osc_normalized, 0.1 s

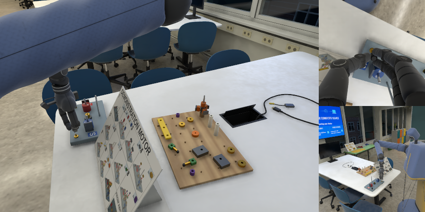R 532 -44 85, 2 3 -100, 35 94 4, 3, tips 0 -13 176, 15 10 177, -15 13 178. Base. Camera 123 -710 650, 71 43 -56, 51 -86 -1

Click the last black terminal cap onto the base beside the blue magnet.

[0.000, 0.000, 0.000, 0.000, 0.000, 0.000, 1.00, 0.000, 0.000, 0.000, 0.000, 0.000, 0.000, 0.000, 0.000, 0.000, 0.000, 0.000, 0.000]
